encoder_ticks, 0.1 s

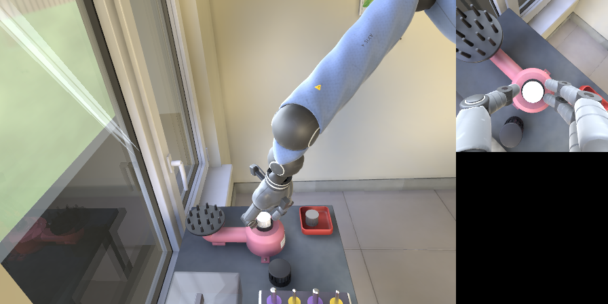R joints -44 133 32 115 -65 -3 -73, 733 -483 886, 23 -28 -93, -77 -63 0, 48, tips 0 -36 176, 15 35 178, -15 35 178. Torso joints 555. Base. Camera 701 138 1510, 14 -83 -54, -99 -10 -11
1547,3559,2411,3361,1303,2019,1222,48,0,-36,176,15,35,178,-15,35,178,555,0,0,2048

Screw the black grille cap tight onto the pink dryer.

1550,3559,2411,3360,1301,2022,1221,50,0,-38,176,15,37,178,-15,36,178,555,0,0,2048
